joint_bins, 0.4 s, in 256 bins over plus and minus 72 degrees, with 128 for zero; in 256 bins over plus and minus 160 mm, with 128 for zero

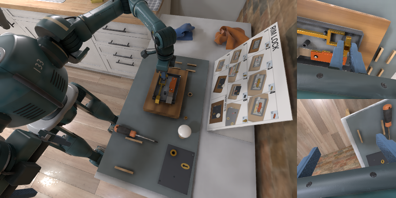R joints 110 41 -70 116 -60 111 -97, 329 -145 296, 0 1 -100, 0 100 1, 110. L joints 97 72 -96 108 -88 90 -133, 417 358 99, -1 1 -100, -18 98 1, 13. Torso joints 378. Base. Camera 577 -42 656, -27 39 -88, 89 44 -7

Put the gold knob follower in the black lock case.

128 128 128 128 128 128 128 255 126 128 127 128 127 126 128 1 128 128 128 128
